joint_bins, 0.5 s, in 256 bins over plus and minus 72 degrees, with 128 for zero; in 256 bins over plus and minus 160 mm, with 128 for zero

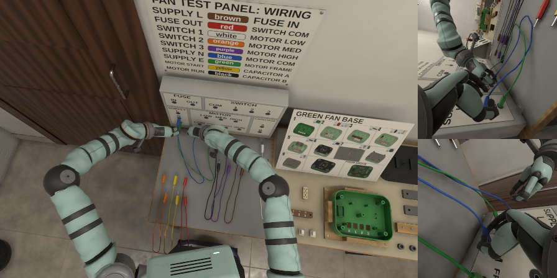R joints 109 18 -106 54 125 -28 -35, 660 104 53, 43 -5 -90, 11 99 -1, 1, tips 17 30 90, 15 48 93, 6 38 52. L joints 116 67 -128 88 14 29 31, 634 205 104, 54 -14 -83, 0 99 -17, 10, tips 14 -23 91, 14 -56 92, 5 -36 62. Torso joints 176. Base. Camera 223 -11 1146, 35 5 -93, 14 -99 0

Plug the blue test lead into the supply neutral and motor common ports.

119 132 146 127 134 115 102 0 128 128 128 128 128 128 128 128 128 128 128 128 128 128 128 128 33 128 128 128 128 128 128 128 128 128 128 128 128 128
